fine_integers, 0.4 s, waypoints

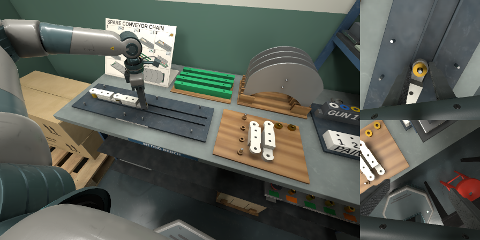R 419 -281 312, 7 -10 -99, -54 -84 4, 128. L 534 420 42, 0 0 -100, -79 -61 0, 40. Base. Head 26 48. Camera 125 35 512, 61 29 -74, 43 -90 0
41948,-28143,31202,29403,-8633,1509,12800,53370,41998,4171,-28147,13906,42,3972,0,0,0,4481,8302

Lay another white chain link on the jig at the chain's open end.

41943,-28153,31215,29441,-8560,1457,12800,53368,41989,5627,-28072,14080,-36,3972,12,26,-6,4480,8302
